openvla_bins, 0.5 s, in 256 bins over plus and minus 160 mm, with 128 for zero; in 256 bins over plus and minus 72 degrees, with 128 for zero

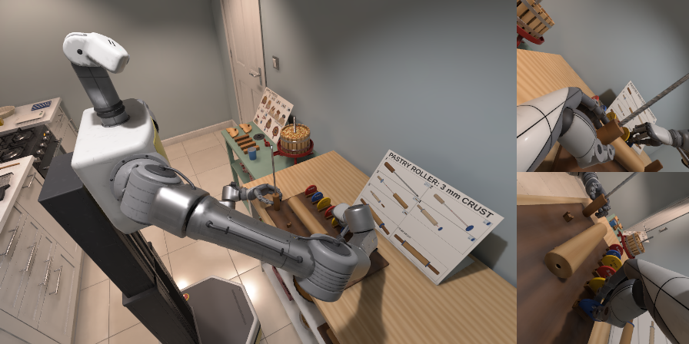R 348 211 1008, 45 58 68, -41 -55 73, 3, tips 17 39 135, 26 59 136, 7 58 136, -11 44 71. L 77 122 1151, 68 41 -61, -73 50 -47, 34, tips 14 -24 134, 25 -74 135, 7 -75 136, -11 -75 132. Base. Camera 1752, -10 -77 -63

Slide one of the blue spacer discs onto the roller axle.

128 128 128 128 128 128 0 129 142 122 126 123 125 127 120 124 128 128 124 128 128 128 128 128 128 85 128 127 128 128 127 128 128 128 128 128 128 128 128 128 128
